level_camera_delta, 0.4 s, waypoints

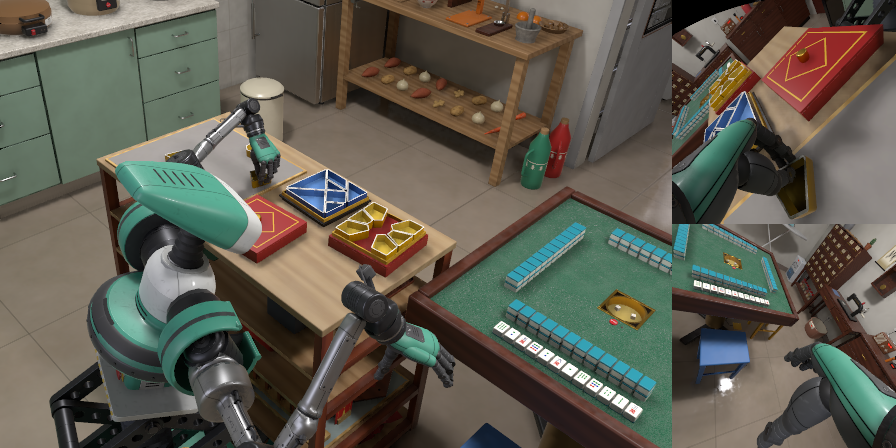R 193 935 849, 0 100 1, 99 0 11, 96, tips 15 -12 123, 21 106 124, 4 106 125, -13 107 122, -28 104 102. L -164 1157 1828, 0 100 1, -60 -1 80, 2, tips 15 -38 124, 24 -54 126, 6 -55 125, -10 -40 66, -22 -39 60. Base. Camera 1194, 4 58 81, 100 -6 0

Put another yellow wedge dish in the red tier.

R500500500t500500500 L512460494500493500498t501488496i498507498m499505498r500500498l500500498 B500500500
